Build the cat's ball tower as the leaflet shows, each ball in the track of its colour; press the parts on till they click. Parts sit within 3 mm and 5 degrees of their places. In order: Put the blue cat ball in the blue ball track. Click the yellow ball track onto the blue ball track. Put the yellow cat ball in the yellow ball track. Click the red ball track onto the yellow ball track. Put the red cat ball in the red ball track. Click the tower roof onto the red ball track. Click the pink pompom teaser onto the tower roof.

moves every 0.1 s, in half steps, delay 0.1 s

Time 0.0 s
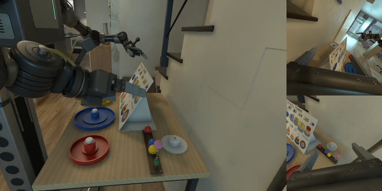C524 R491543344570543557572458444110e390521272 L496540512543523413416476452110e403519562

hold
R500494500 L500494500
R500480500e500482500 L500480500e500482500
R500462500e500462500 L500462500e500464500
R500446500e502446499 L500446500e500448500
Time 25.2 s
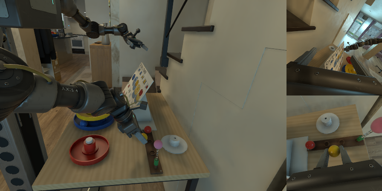C524 R502599372555582514527499404034e439522301 L496525512543523413416476452110e403504562

R400480557495458509500
R400482557496458506500
R398484556496458506500
R398484556494458507500
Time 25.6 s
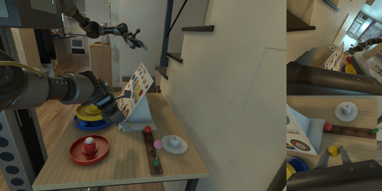C524 R486596382547585524549497413034e438522300 L496526512543523413416476452110e403504562

R400482556495458509500
R400484556495458509500
R399484554495458509500
R399484554494458507500
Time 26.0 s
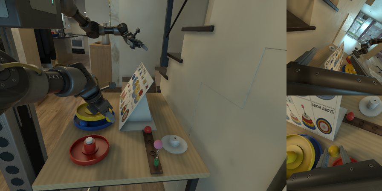C524 R467592392536588532571497429034e439523302 L496525512543523413416476452110e403504562

R397486554494458507500
R399488554495460509500
R406490549496468506500
R417492544496476506500
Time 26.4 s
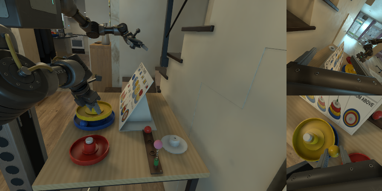C524 R445589403521590537588499453034e443527313 L496525512543523413416476452110e403504562

R438500533497486503500
R459504522
R481508510
R493506503
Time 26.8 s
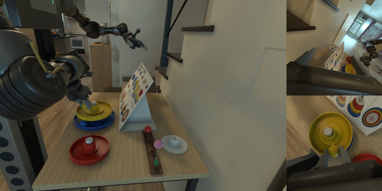C524 R435589409516591538592500461034e444531320 L496526513543523413416476452110e403504562

R500504500
hold
R500502500
hold
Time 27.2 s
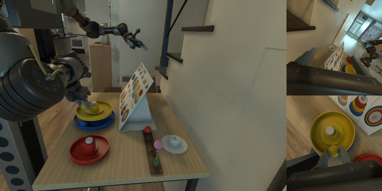C524 R434590410516591538592500461034e443531320 L496526512543523413416476452110e403504562

hold
hold
R497510499
R497522499
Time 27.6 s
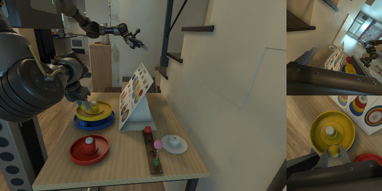C524 R434590409516591538592500461034e442532319 L496525512543523413416476452110e403504562

R497540499
R497548499
R497542499
R499530498502500499510
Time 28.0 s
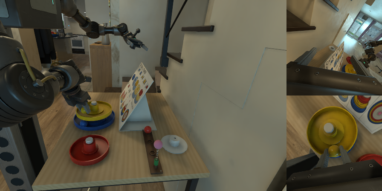C524 R434597409516591537592500461034e436534316 L496525512543523413416476452110e403504562

R502516499
hold
hold
R498500501
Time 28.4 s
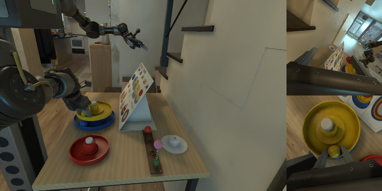C524 R434600409516591538592500461044e435534315 L496526512543523413416476452110e403504562

hold
hold
hold
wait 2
R500488500
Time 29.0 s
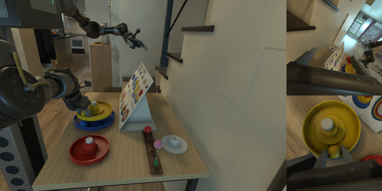C524 R434601409516591538592500461044e435534315 L496526512543523413416476452110e403504562

R501472497
R502444490500504500500
R505428476500508500518
R520438444501520497500
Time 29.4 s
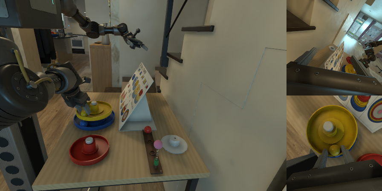C524 R434592408517591538591500459048e438532315 L496525512543523413416476452110e403504562

R533466410501532497500
R539498386502542499500
R543510380504544498500
R544520377503544497500
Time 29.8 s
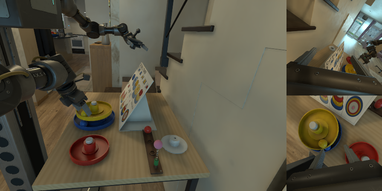C524 R440589390526590534579501439062e428525296 L496526512543523413416476452110e403504562

R548524382502542495500
R545528396502536495500
R542532410500528496500
R531530439501518497500
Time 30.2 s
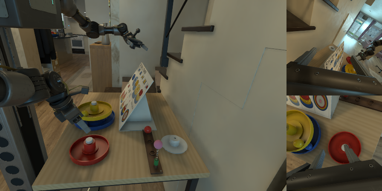C524 R448594370535589528563500422062e415517283 L496526513543523413416476452110e403504562

R519526464
R510518487
R506512498
hold
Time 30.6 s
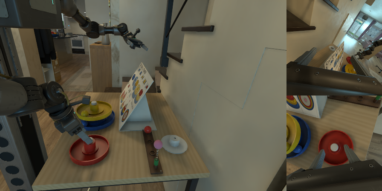C524 R451598365536589527560500420062e414516282 L496525512543523413416476452110e403504562

hold
hold
hold
R501514502
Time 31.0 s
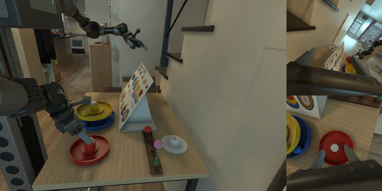C524 R451598365537589527560500420062e414517282 L496525512543523413416476452110e403504562

R504530505
R509550507
R512558508
R512554508
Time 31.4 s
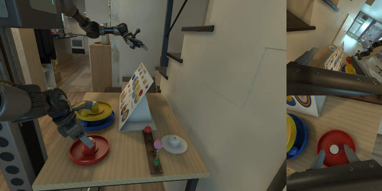C524 R452606367536589527560500420062e413521285 L496526512543523413416476452110e403504562

R509540507500498500460
R506522504500498500460
R503508503500500500460
hold
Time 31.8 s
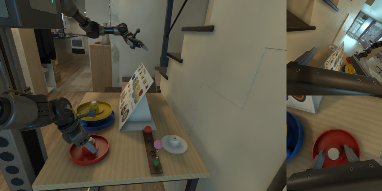C524 R454611367536589527561500420053e414523288 L496525512543523413416476452110e403504562

R500502500500500500460
R500502500500500500490
R500502500500500500490
R500502500500500500490
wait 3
R500490500
R499472503
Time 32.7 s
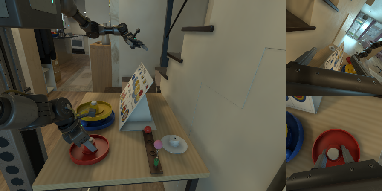C524 R454611368536589527560500420043e414523288 L496526512543523413416476452110e403504562

R499440513500496500500
R495416528500490500500
R488402555500480500500
R482408579501474502500
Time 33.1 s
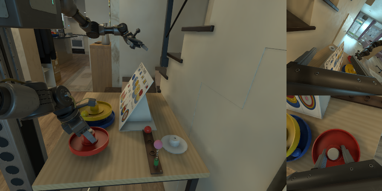C524 R453599371535589529563500423043e416521286 L496525512543523413416476452110e403504562

R478420603501470502500e589514556
R476436612500468500500e611522588
R475448619500468500500e631524618
R474456624500468500500e642518651
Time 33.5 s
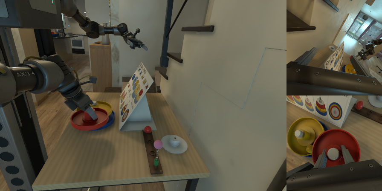C524 R448584392528589536578500438043e435524299 L496526512543523413416476452110e403504562

R474464624498468501500e639506674
R472470625498468501500e631486686
R474480618498472501500e606472674
R475492606498476501500e583464650
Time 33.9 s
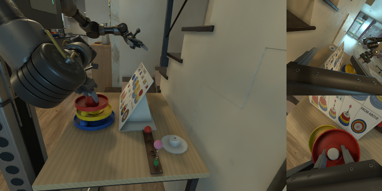C524 R444578413522589541588500453043e454524323 L497526512543523413416476452110e403504562

R483508577e542480595
R490518543e507500543
R496518517500498500500e489512505
R497512503
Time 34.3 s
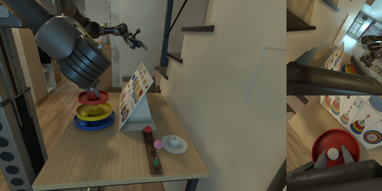C524 R441580426518589541592500460043e464521343 L496526513543523413416476452110e403504562

hold
R500502500
hold
hold
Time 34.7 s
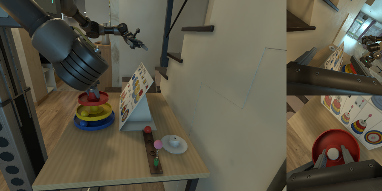C524 R441581426518589541592500461043e462522342 L496526513543523413416476452110e403504562

hold
hold
hold
R498508501501500502500
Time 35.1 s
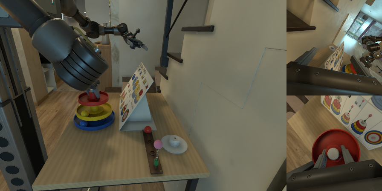C524 R441581426518589541592500461043e462522342 L496525512543523413416476452110e403504562

R496518502
R497524499
R499524498502500499500
R499526498
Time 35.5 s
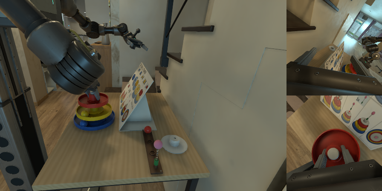C524 R441585426517589541592501461043e460524340 L496526513543523413416476452110e403504562

R499530498500500500500
R499528498
R499530498498500501500
R499530498
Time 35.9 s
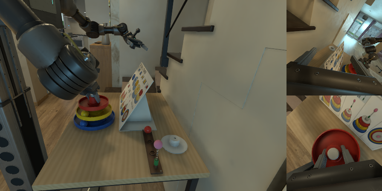C524 R441588426518589542592500461043e457526336 L496525512543523413416476452110e403503562

R499526498
R498510496500500500500
R498494494502500499500
R498490494504500498500
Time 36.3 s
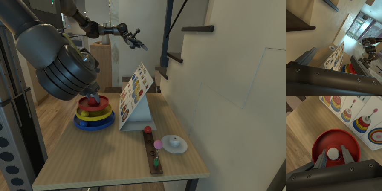C524 R441588426518589543592500461043e457526336 L496526513543523413416476452110e403504562

hold
R497492497
hold
hold
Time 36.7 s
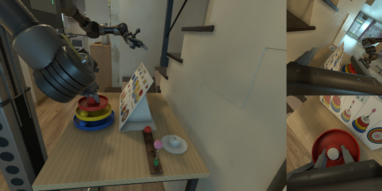C524 R441587425519588544592500460043e456526334 L496525512543523413416476452110e403504562

hold
hold
hold
R499500498498500501500
